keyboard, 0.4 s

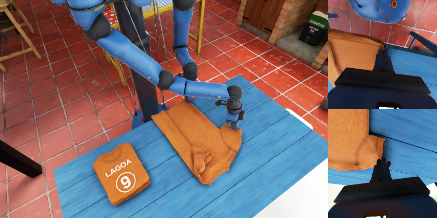R 310 846 519, 19 96 -20, 55 7 83, 2. L 87 867 740, -3 99 -10, 86 8 51, 2. Base. Camera 1676, -6 79 61, 100 7 0

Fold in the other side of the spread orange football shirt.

R> a17 r31 s10 k1 e5 l4 x2 L> a8 r15 s4 k2 l2 x2
